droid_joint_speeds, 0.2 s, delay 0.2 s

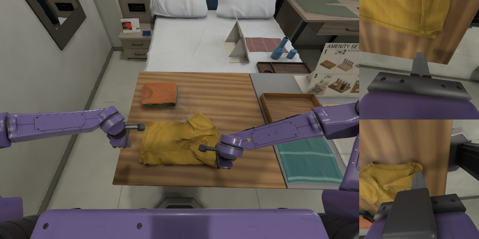R joints 103 43 40 130 50 62 -15, 327 -172 57, 2 0 -100, -100 2 -2, 0. L joints 100 60 54 123 57 76 -49, 395 231 102, 0 0 -100, -100 2 0, 0. Torso joints 815. Base. Head 0 57. Camera 120 0 737, 54 0 -84, 0 -100 0

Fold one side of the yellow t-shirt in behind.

[-0.10, -0.06, 0.01, -0.12, -0.02, -0.06, 0.02, 1.00, 0.00, 0.00, 0.00, 0.00, 0.00, 0.00, 0.00, 1.00, 0.000, 0.000, 0.000, 0.00, 0.00, 0.00]
